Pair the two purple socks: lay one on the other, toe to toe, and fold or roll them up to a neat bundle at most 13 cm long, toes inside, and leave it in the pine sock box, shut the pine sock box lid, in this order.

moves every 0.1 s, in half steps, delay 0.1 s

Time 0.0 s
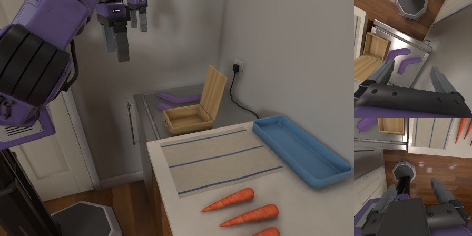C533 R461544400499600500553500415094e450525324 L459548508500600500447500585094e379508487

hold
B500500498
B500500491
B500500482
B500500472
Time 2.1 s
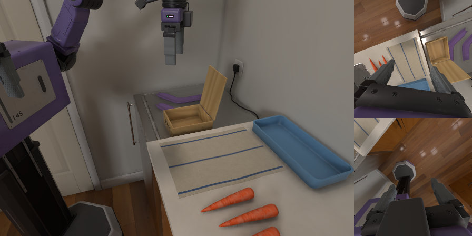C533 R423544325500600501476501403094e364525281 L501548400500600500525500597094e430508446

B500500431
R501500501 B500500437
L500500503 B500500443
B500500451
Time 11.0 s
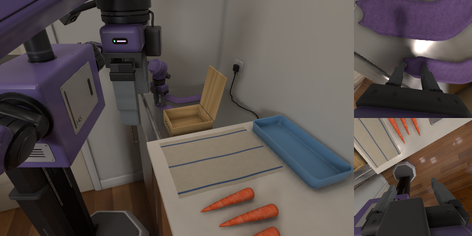C533 R485544330500600500499500400094e435525272 L479649510500600500575500433041e398577523

hold
hold
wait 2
L503506497
L505506494500500503490
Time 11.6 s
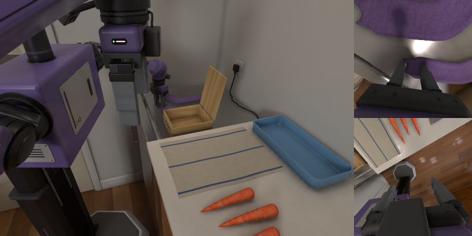C533 R485544330500600501499501400094e435525272 L479649510501600500575499433041e397577523

L508506491
L508504491501498501490
L510504493
L510504493501500501490
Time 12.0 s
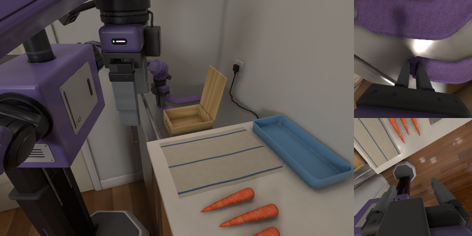C533 R485544330500600500499500400094e435525272 L480649509500600500575500434021e399577523

L511504491
L508504491499500501497
L505504494
L503504497499500501504
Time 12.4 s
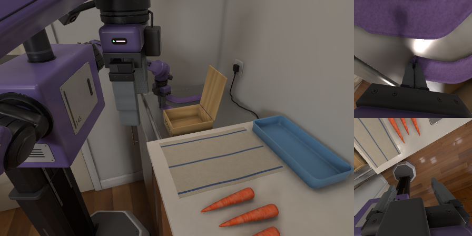C533 R485544330500600500499500400094e435525272 L482649507500600500575500434006e402576524

hold
L500504500500500500495
L500504500500498500495
hold
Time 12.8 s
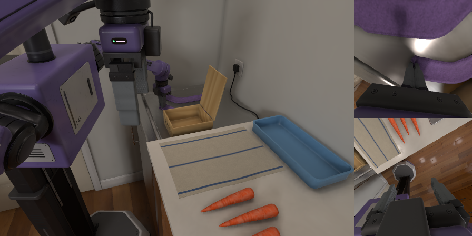C533 R485544330500600500499500400094e435525272 L483649507500600500575500434004e403576524

hold
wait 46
L500500500
L505480494
L514456488
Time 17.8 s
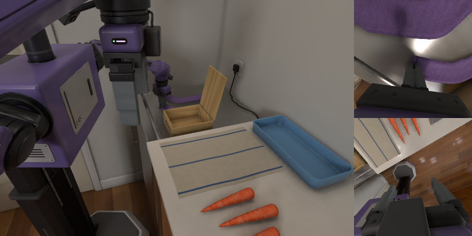C533 R485544330500600500499500400094e435525272 L483649507500600500575500434004e403576524

L526434478
L534424469
L547416456
L557412449
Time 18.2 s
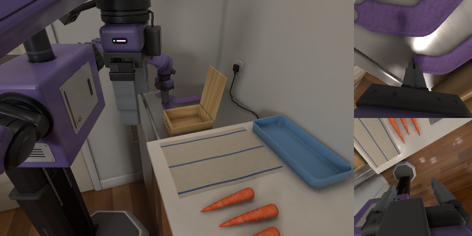C533 R485544330500600500499500400094e435525272 L488636502500600500575500434004e408572526

L565410443
L568410446
L569408453
L571404465
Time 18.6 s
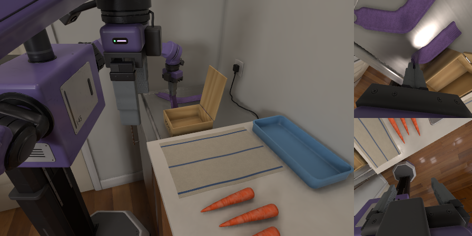C533 R485544330500600500499500400094e435525272 L499622493500600500575500434004e420567527

L573402487
L575402505
L574404521
L574404532
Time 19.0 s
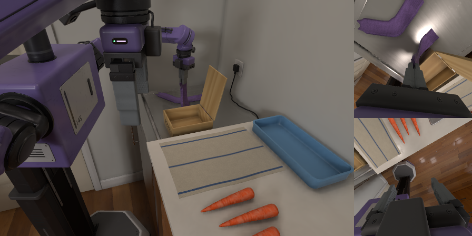C533 R485544330500600500499500400094e435525272 L514602491500600500575500434004e437555524

L573408542
L572416552
L566434565
L560452576501498499500
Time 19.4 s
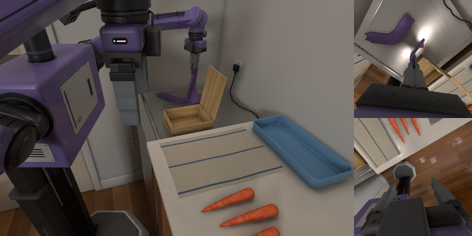C533 R485544330500600500499500400094e435525272 L525588498499600499575500434004e444548520

L552470588501496499500
L548482592501494499500
L544490596503494500500e545498473
L544492596503494500500
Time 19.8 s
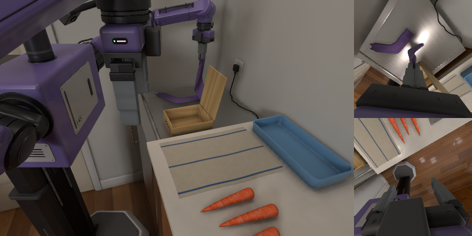C533 R485544330500600500499500400094e435525272 L535582514500600499577500436004e452544515

L544492596501494499500
L542492592501494499500
L529496566
hold
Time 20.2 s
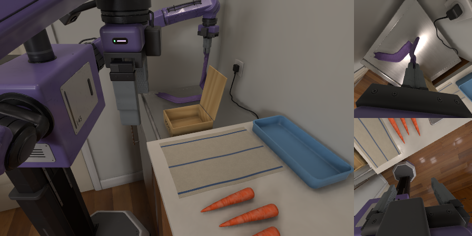C533 R485544330500600500499500400094e435525273 L543580531500600499579500439004e466544504

hold
hold
hold
hold
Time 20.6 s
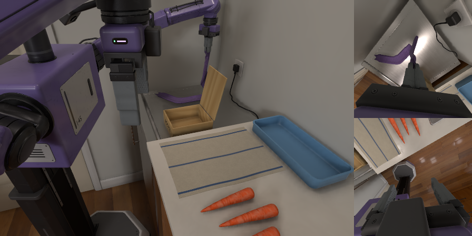C533 R485544330500600500499500400094e435525273 L543580532500600500579500439004e467544504

hold
hold
hold
hold
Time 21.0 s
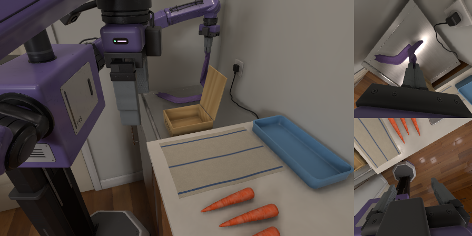C533 R485544330500600500499500400094e435525273 L543580532500600500579500439004e466544504

hold
hold
hold
hold
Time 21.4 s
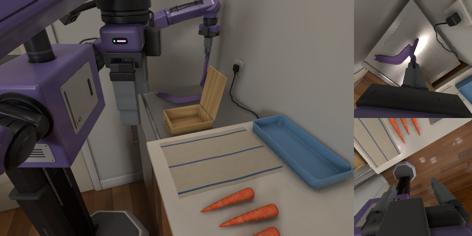C533 R485544330500600500499500400094e435525273 L543580532500600500579500439004e466544504

hold
hold
hold
hold
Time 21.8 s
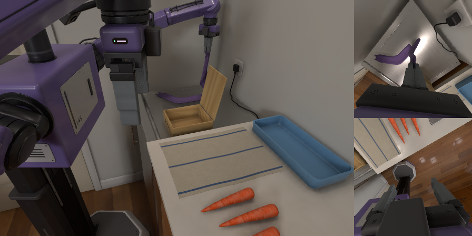C533 R485544330500600500499500400094e435525273 L543580532500600500579500439004e466544504

hold
hold
hold
hold
